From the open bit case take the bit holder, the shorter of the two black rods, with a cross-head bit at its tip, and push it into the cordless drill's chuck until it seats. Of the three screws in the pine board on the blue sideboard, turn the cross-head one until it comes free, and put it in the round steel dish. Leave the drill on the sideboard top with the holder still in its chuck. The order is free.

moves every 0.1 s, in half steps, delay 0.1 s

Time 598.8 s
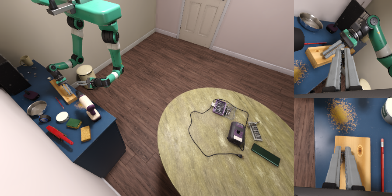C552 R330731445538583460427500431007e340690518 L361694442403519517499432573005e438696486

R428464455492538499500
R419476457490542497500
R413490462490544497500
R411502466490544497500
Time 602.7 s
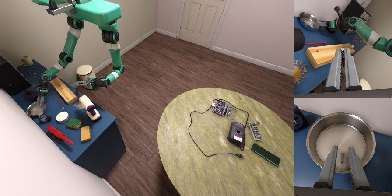C552 R269735419472567432408500538022e325678506 L361694442403519517499432573005e438696486

R532432543
R533444545
R525464534
hold
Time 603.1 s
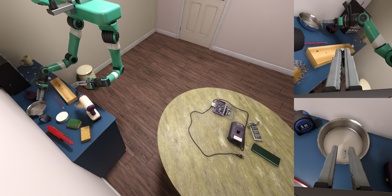C552 R274724425472567432408500539022e331685513 L361694442403519517499432573005e438696486

hold
hold
hold
R507488487492498499504
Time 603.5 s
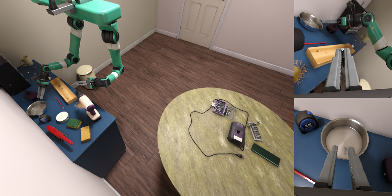C552 R275721427472567432408500539022e332686515 L361694442403519517499432573005e438696486

R516472472480498498500
R527450453465498495500
R534432443455498492500
R540406435442500488500
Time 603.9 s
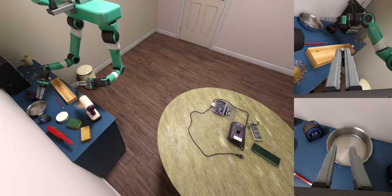C552 R278717422474559424407507537026e333687516 L361694442403519517499432573005e438696486

R546384433431500484500
R554366442423502477500
R555358456419502470500
R557358472421502458500
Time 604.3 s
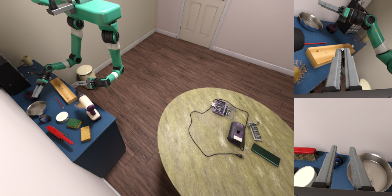C552 R286698412478529407410529531026e336688517 L361694442403519517499432573005e438696486

R560366485423498449500
R570380498430490441500
R580394508436480436500
R588406514444472432500
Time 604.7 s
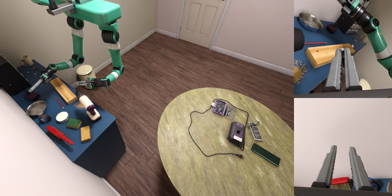C552 R296676409482494402423564510026e340691520 L361694442403519517499432573005e438696486

R590414520450464430500
R586420528454460429500
R577422536455460428500
R565426543457460427500
